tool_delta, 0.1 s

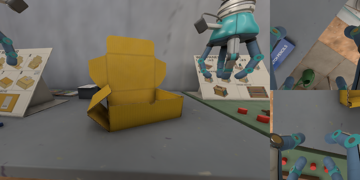R 229 8 238, 1 100 0, 55 0 83, 43, tips 0 -29 123, 28 0 122, 0 28 123, -28 0 123. L -306 -24 162, -1 100 0, 98 1 -21, 109, tips 0 62 123, 61 0 123, 0 -61 123, -61 0 124. Base. Head 0 12. Camera 163, 0 21 98, 100 0 0

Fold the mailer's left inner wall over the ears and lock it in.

R544525505500501494502t500499501i502500501m500502501r498500501 L500500500500500500484t500493500i488500500m500511500r511500500
